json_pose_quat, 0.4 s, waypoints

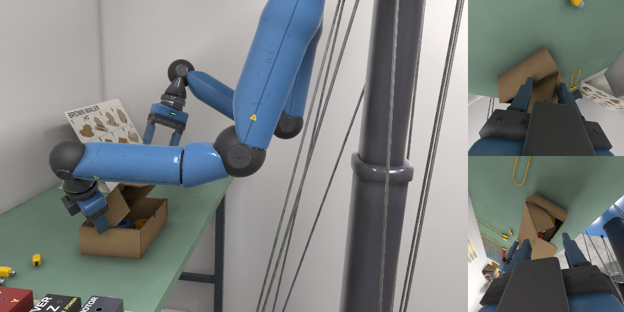R 444 -99 203, 21 32 -93, -76 -55 -36, 64. L 518 127 93, 12 -61 -79, 75 -46 47, 52. Base. Camera 73 984 478, 14 -96 -24, -99 -15 3
{"right": {"position": [0.444, -0.099, 0.203], "rotation": [0.192, -0.879, 0.436, -0.022], "gripper": 0.064}, "left": {"position": [0.518, 0.127, 0.093], "rotation": [0.316, 0.850, 0.412, -0.085], "gripper": 0.052}, "base": [0.000, 0.000, 0.000]}

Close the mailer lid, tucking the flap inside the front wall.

{"right": {"position": [0.454, -0.008, 0.209], "rotation": [0.121, -0.744, 0.646, 0.118]}, "left": {"position": [0.517, 0.128, 0.086], "rotation": [0.311, 0.853, 0.410, -0.082]}}
